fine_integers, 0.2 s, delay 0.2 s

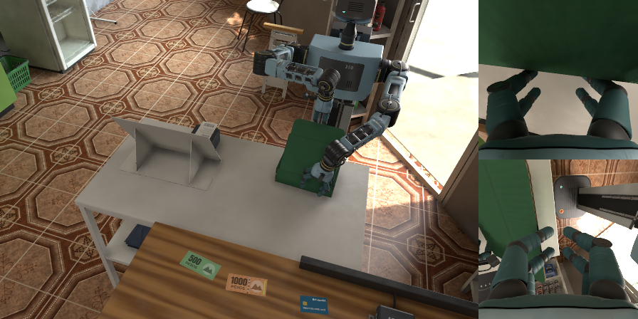R 390 -17 1094, -25 1 -97, -97 3 25, 12, tips 19 -14 131, 19 15 131, -19 14 132, -19 -14 131. L 609 18 911, -1 -26 -97, 3 96 -26, 60, tips 18 38 131, 19 -37 131, -19 -37 131, -19 38 131. Base. Camera 1683 69 2022, -69 -24 -68, -34 94 2
38982,-1713,109370,20585,-21198,-2647,1230,1874,-1385,13100,1857,1465,13090,-1857,1414,13158,-1857,-1374,13111,60932,1795,91144,-501,-31095,4142,5977,1839,3849,13115,1857,-3748,13090,-1857,-3731,13131,-1857,3753,13112,0,0,0

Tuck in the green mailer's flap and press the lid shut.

38280,-1672,108452,20703,-21321,-2444,1228,1873,-1402,13138,1857,1463,13077,-1857,1403,13162,-1857,-1436,13131,60931,1824,91153,-507,-31090,4145,5984,1839,3918,13079,1857,-3784,13092,-1857,-3698,13129,-1857,3754,13125,12,11,0
